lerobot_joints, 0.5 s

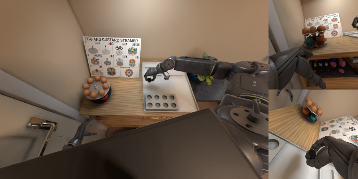R joints 62 65 -87 102 94 -38 -35, 471 -231 86, 0 -1 -100, 47 88 -1, 25, tips 13 20 104, 20 58 105, 5 58 105, -9 35 47, -18 35 43. L joints -53 25 6 121 92 -18 -38, 265 216 8, 27 -57 -78, -96 -9 -27, 81, tips 13 10 103, 18 -89 104, 3 -90 105, -11 -90 102, -24 -88 86. Torso joints 798. Base. Head -15 60. Camera 116 -18 631, 48 -13 -87, -26 -97 0
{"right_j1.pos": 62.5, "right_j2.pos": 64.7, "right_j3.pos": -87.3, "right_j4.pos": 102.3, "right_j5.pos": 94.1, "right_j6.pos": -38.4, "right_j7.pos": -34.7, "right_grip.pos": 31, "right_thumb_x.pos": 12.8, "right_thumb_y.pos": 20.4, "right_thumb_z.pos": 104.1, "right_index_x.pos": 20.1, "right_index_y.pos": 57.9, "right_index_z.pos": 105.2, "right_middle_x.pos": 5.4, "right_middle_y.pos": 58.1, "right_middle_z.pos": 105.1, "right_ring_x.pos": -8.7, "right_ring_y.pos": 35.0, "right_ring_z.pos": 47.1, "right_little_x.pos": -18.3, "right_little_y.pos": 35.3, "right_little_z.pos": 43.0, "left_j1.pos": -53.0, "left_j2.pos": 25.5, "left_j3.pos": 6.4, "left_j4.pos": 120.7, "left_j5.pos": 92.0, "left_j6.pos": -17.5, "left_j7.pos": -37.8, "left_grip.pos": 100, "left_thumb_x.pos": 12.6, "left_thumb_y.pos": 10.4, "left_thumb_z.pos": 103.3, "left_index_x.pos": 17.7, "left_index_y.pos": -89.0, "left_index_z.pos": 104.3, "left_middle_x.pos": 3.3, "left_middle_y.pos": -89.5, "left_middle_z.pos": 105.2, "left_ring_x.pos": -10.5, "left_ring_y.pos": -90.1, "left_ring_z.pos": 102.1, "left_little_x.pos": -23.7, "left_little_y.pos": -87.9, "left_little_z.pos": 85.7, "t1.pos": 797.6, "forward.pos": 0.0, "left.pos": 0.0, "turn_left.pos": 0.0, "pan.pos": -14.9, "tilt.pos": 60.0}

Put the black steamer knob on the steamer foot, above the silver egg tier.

{"right_j1.pos": 70.2, "right_j2.pos": 46.2, "right_j3.pos": -88.2, "right_j4.pos": 100.2, "right_j5.pos": 94.4, "right_j6.pos": -47.9, "right_j7.pos": -34.7, "right_grip.pos": 12, "right_thumb_x.pos": 13.6, "right_thumb_y.pos": 35.1, "right_thumb_z.pos": 100.4, "right_index_x.pos": 19.0, "right_index_y.pos": 50.2, "right_index_z.pos": 103.3, "right_middle_x.pos": 5.2, "right_middle_y.pos": 51.4, "right_middle_z.pos": 102.5, "right_ring_x.pos": -8.9, "right_ring_y.pos": 35.1, "right_ring_z.pos": 46.8, "right_little_x.pos": -18.0, "right_little_y.pos": 35.4, "right_little_z.pos": 43.1, "left_j1.pos": -53.0, "left_j2.pos": 25.5, "left_j3.pos": 6.4, "left_j4.pos": 120.6, "left_j5.pos": 92.2, "left_j6.pos": -17.6, "left_j7.pos": -38.0, "left_grip.pos": 100, "left_thumb_x.pos": 12.6, "left_thumb_y.pos": 10.4, "left_thumb_z.pos": 103.3, "left_index_x.pos": 17.7, "left_index_y.pos": -89.0, "left_index_z.pos": 104.3, "left_middle_x.pos": 3.3, "left_middle_y.pos": -89.5, "left_middle_z.pos": 105.2, "left_ring_x.pos": -10.5, "left_ring_y.pos": -90.1, "left_ring_z.pos": 102.1, "left_little_x.pos": -23.7, "left_little_y.pos": -87.9, "left_little_z.pos": 85.7, "t1.pos": 797.9, "forward.pos": -0.2, "left.pos": 0.0, "turn_left.pos": 0.0, "pan.pos": -14.9, "tilt.pos": 60.0}
